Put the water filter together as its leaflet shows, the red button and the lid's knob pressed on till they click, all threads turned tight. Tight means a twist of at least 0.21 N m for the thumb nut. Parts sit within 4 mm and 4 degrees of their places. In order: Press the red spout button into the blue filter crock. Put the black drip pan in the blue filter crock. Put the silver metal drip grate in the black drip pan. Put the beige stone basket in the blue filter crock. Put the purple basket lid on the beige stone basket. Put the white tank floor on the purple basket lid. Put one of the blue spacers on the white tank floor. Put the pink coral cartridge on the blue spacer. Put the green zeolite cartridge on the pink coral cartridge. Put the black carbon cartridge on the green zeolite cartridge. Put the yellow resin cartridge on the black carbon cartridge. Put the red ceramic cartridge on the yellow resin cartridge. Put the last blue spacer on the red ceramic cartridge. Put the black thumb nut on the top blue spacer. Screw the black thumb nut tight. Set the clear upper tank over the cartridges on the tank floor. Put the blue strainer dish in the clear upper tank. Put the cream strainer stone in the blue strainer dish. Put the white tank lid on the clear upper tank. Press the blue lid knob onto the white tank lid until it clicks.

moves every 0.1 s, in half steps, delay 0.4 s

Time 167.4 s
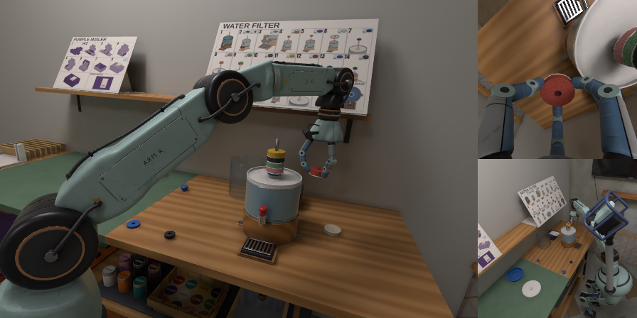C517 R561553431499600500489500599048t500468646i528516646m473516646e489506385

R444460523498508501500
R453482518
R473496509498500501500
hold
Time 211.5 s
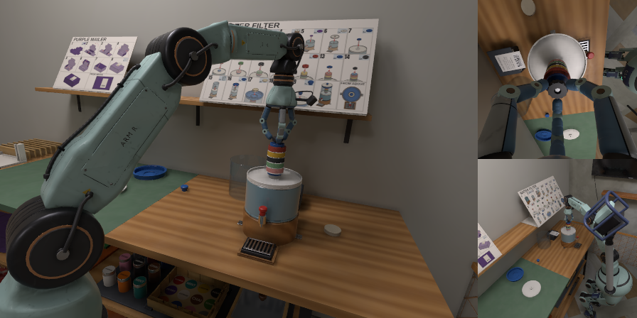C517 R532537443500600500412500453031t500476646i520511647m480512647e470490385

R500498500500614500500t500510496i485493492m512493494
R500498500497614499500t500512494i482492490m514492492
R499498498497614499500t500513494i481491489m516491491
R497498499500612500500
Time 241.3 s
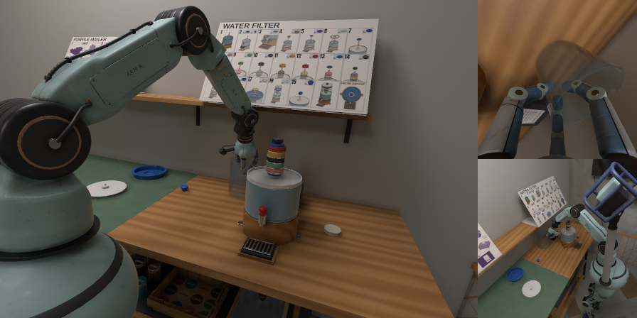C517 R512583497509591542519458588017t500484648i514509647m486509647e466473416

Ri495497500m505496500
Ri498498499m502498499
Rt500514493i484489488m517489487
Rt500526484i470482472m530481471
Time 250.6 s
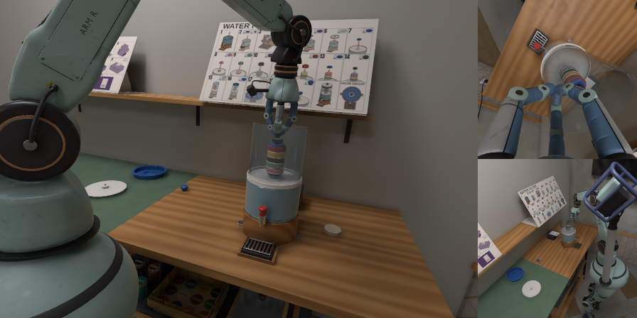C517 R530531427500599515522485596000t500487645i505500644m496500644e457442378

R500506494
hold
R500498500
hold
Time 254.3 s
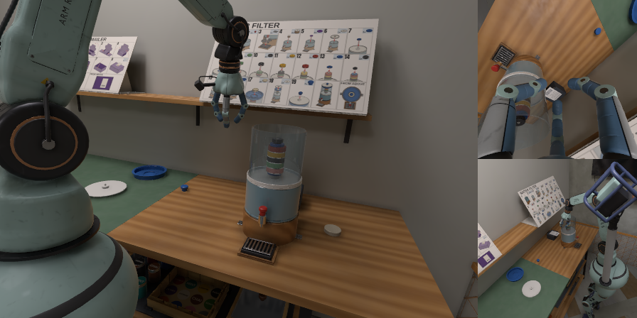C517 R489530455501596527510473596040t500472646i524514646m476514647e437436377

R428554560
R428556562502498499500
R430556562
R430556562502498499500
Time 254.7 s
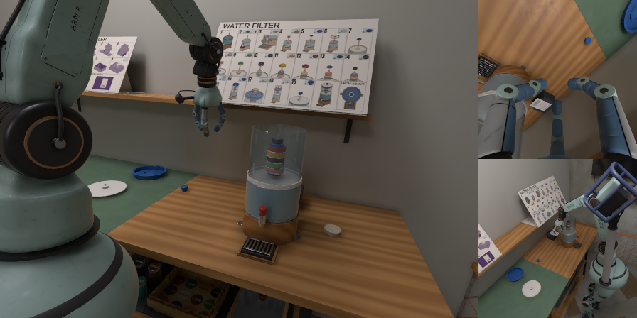C517 R473541469502596527509473596040t500472646i524514646m476514647e436439386

R428556562
R430556562502498499500
R432556561
R431554564504498499500
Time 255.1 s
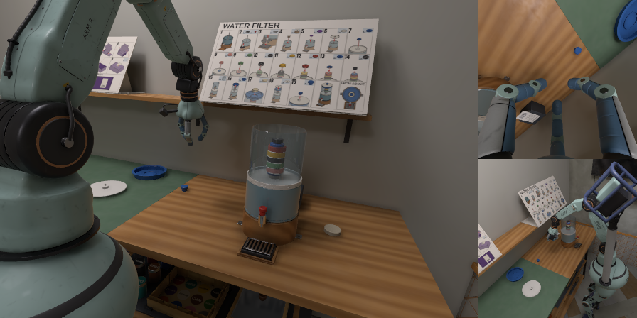C517 R457553483502596528508472596040t500472646i524514646m476514647e434445399

R431552564
R429554564502498499500
R431552564
R431552566500498500500
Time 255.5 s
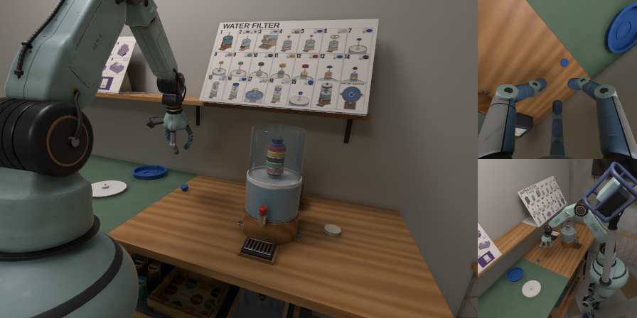C517 R441566496502596528506472596040t500472646i524514646m476514647e430454412

R430552568
R430550568
R430550566
R430552566501498502500
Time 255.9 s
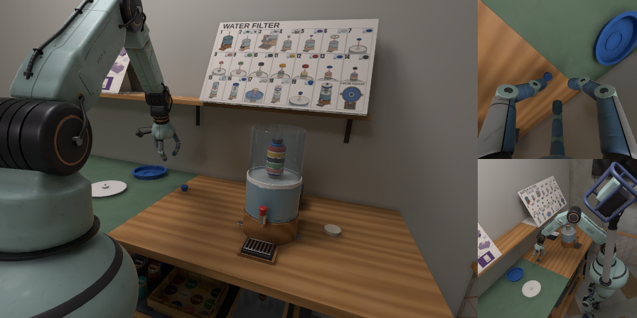C517 R425577511503596529505471596040t500472646i524514646m476514647e423467425

R431554566
R435556564
R438558561
R454554545500500500500
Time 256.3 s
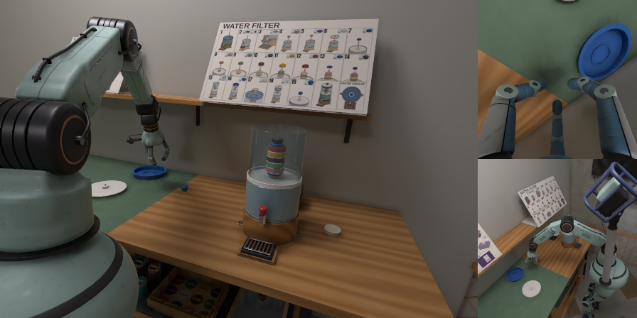C517 R409589526502596528504472596040t500472646i524514646m476514647e414485437

R470546529
R488526515
hold
hold
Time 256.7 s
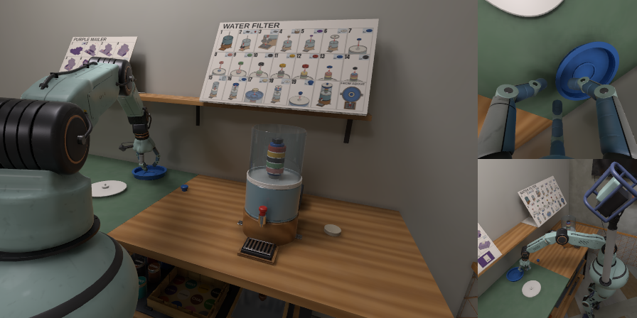C517 R395601539502596527504473596040t500472646i524514646m476514647e407511443

hold
hold
hold
R495518497501500502500
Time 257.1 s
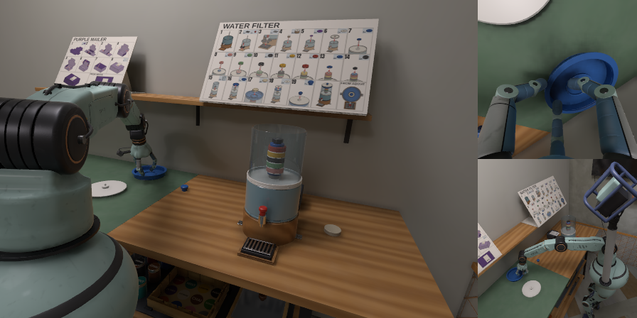C517 R393606542502596527504473596040t500472646i524514646m476514647e406517444

R490534495
R492538496
R496532499
R500520500
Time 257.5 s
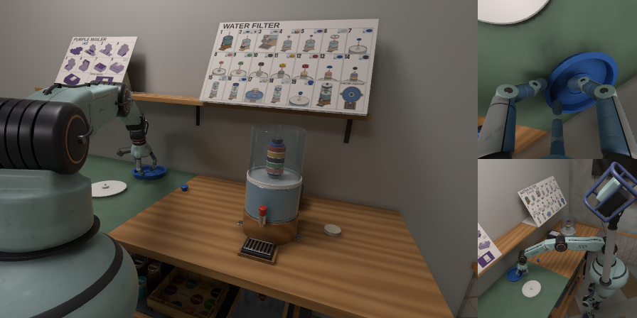C517 R392607542501596528504472596040t500472646i524514646m476514647e406517444

hold
hold
hold
R499502498t500504500i496498500m504498500
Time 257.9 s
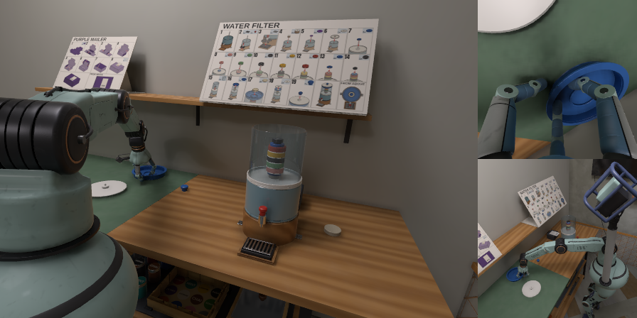C517 R391614541501596527504473596040t500473646i524514646m476514647e405522444

hold
R499502498t500504500i496498500m504498500
Rt500504500i496498500m504497500
R499500496t500504501i496498500m504497500
Rt500504501i496497500m504497500
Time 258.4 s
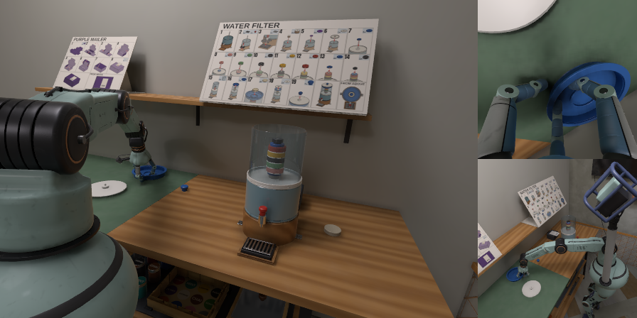C517 R391614541501596528504472596034t500476646i522513647m478513647e405522444

Rt500504500i496497500m505497500
Rt500505500i496497500m505497500
Rt500506500i496497500m505497500
Rt500505500i495497500m505497500
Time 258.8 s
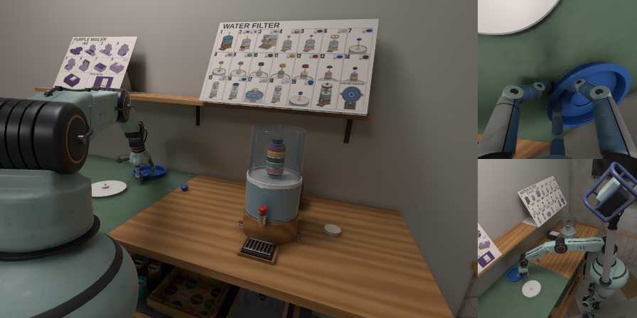C517 R391614540501596528504472596024t500481647i518510647m482510647e405521444

Rt500505500i495497500m505497500
Rt500505500i495497500m505497500
Rt500500499i495497499m506497499
Rt500500499i494496499m506496499
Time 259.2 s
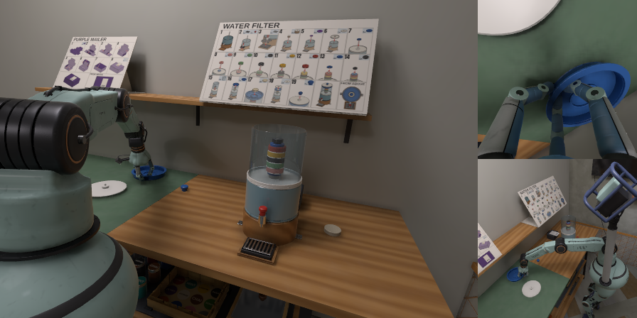C517 R391614540501596528504472596012t500487647i513507647m488507647e405521444

Ri494496499
Rt500502499i498498499m502498499
Rt500515492i484490488m517490487
Rt500527483i470482472m531482471
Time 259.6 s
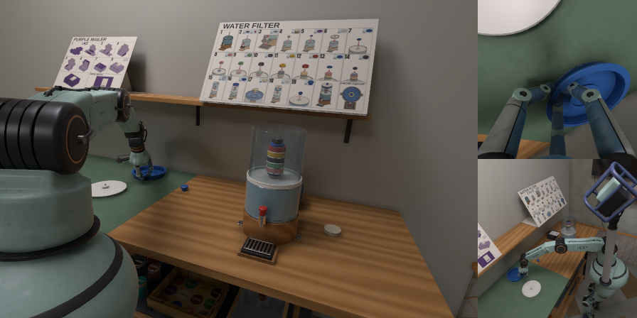C517 R391614540501596528504472596005t500487647i508505647m493505647e405521444

Rt500534475i463478459m538478458
Rt500532476
Ri465479461m536478460
Rt500530477
Rt500530478
hold
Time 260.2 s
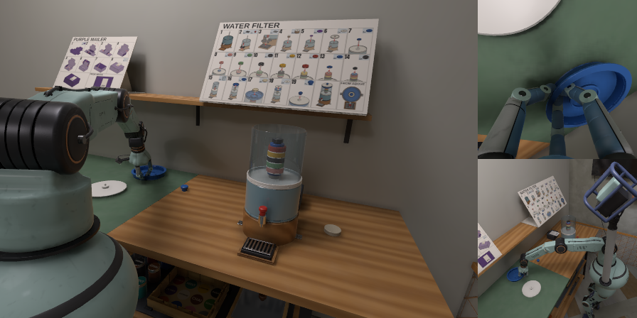C517 R391614540501596527504473596000t500491645i505503645m495504646e405521444

Rm536478459
R502496499
R505476496
R509452490
R528438471
R547432450500498500500
R557432438
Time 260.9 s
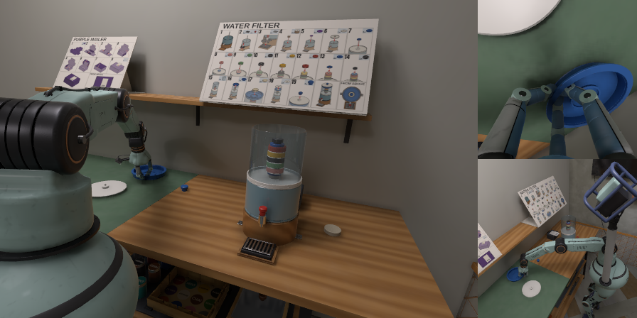C517 R391613540501596527504473596000t500491645i505504645m496504646e405518444

R562436435
R564440434
R562444435
R564442434500500500500m536478458
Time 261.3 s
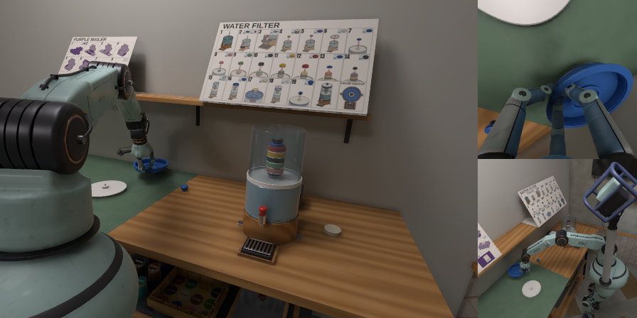C517 R399600532501596528503472596000t500491645i505504645m496504646e411493439

R564442434
R564442434t500529479
R565442436
R563442436500500500500
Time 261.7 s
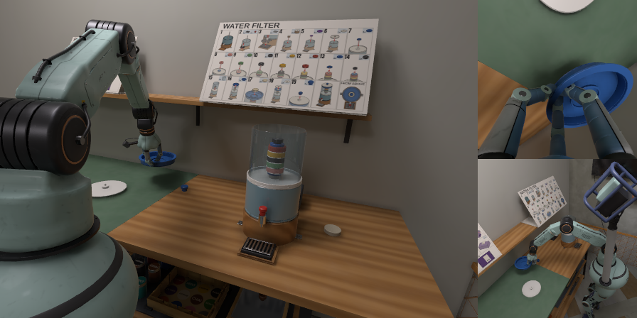C517 R413587518500596529503471596000t500491645i505504645m496504646e419472429

R563440436
R564438434
R565438436499500498500
R564440438m537478458
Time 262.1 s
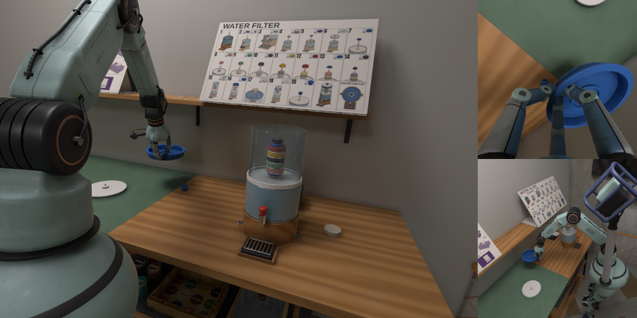C517 R426574503500596529503471596000t500491645i505503645m496504646e426457416

R564440438
R565438438499500498500
R566438440
R566440440497500497500
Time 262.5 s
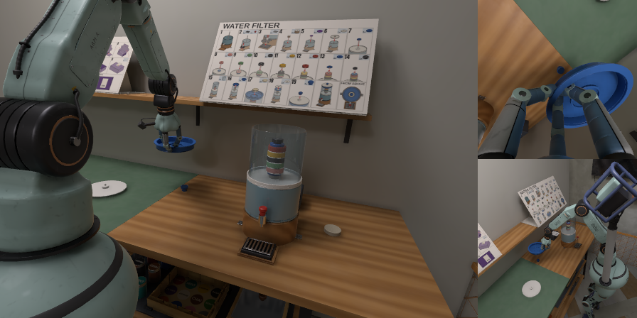C517 R441560489501595530503470595000t500491645i505503645m496504646e430445401

R566442440
R570440438495502497500
R571444440m537478457
R574446443495502497500
